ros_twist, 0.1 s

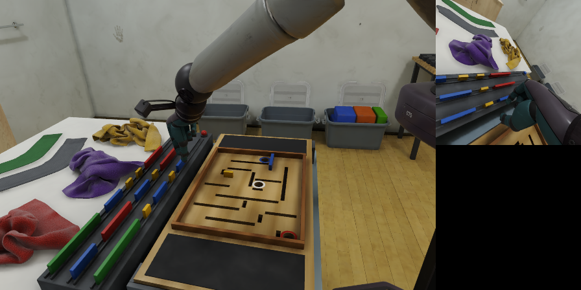R 601 -214 127, -1 -2 -100, 33 -94 1, 12, tips 15 28 125, 15 66 125, 6 43 74, -10 40 66, -22 39 59. Base. Camera 561 451 481, -7 -89 -45, -99 11 -6

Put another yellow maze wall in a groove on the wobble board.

twist: {linear: {x: 0.173, y: -0.053, z: -0.026}, angular: {x: 0.03, y: 0.02, z: 1.04}}
gripper: {position: 0.011}
thumb: {thumb_x: 0.000, thumb_y: 0.000, thumb_z: 0.000}
index: {index_x: 0.000, index_y: 0.000, index_z: 0.000}
middle: {middle_x: 0.000, middle_y: 0.000, middle_z: 0.000}
ring: {ring_x: 0.000, ring_y: 0.000, ring_z: 0.000}
little: {little_x: 0.000, little_y: 0.000, little_z: 0.000}
cmd_vel: {linear: {x: 0.000, y: 0.000}, angular: {z: 0.00}}
